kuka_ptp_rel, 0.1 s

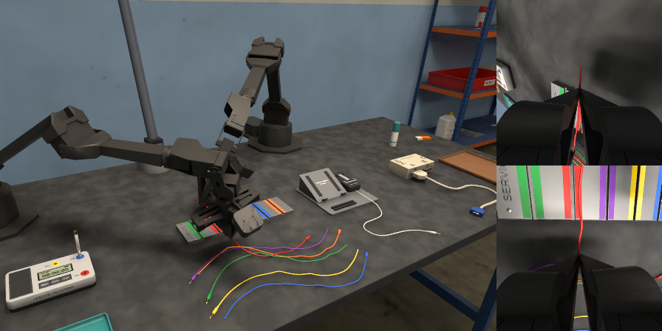R joints 39 56 36 15 84 43, 488 -53 36, -11 24 -96, 10 97 23, 0. L joints 56 31 87 24 34 39, 335 -29 44, 8 -53 -84, 4 84 -53, 0. Camera 1057 -474 539, -70 57 -42, 62 78 3

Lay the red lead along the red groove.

R: PTP_REL {A1 -0.27, A2 -0.10, A3 0.29, A4 0.35, A5 -0.10, A6 -0.92}
L: PTP_REL {A1 -0.90, A2 -0.45, A3 2.00, A4 6.95, A5 -1.96, A6 -7.17}
L: GRIP(0.6)
